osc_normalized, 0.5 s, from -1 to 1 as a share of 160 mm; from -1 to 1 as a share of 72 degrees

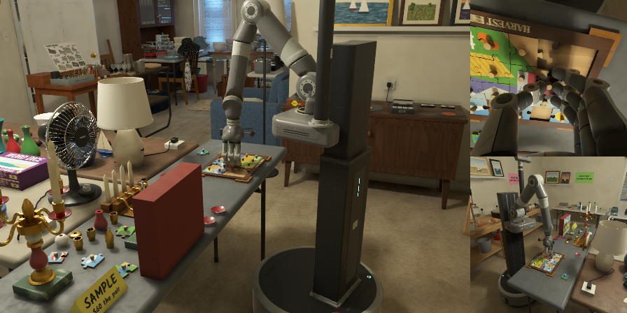R 410 94 52, -1 2 -100, -42 91 3, 8, tips 0 -16 175, 30 14 177, 0 16 178, -30 15 178. Base. Camera -743 1473 722, 60 -72 -34, -77 -63 -2

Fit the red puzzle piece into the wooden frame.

[-0.002, -0.004, -0.031, 0.010, 0.012, 0.000, 1.00, 0.000, 0.000, 0.000, 0.000, 0.000, 0.000, 0.000, 0.000, 0.000, 0.000, 0.000, 0.000, 0.000, 0.000, 0.000]
